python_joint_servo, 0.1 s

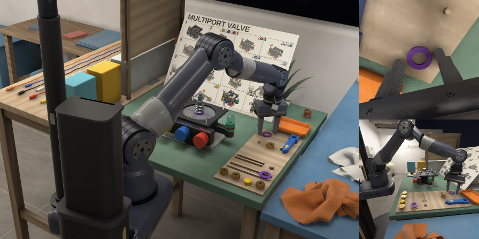R joints 34 59 52 0 69 115, 560 -332 25, 0 0 -100, -51 86 0, 49. Torso joints 479. Base. Camera -966 -470 870, 84 27 -48, 32 -95 4
arm.servo_j([0.586, 1.028, 0.911, 0.000, 1.203, 2.016])
arm.gripper.move(0.049)
torso.move(0.479)
base.move(0.000, 0.000, 0.000)

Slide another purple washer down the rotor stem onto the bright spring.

arm.servo_j([0.586, 1.033, 0.918, 0.000, 1.190, 2.016])
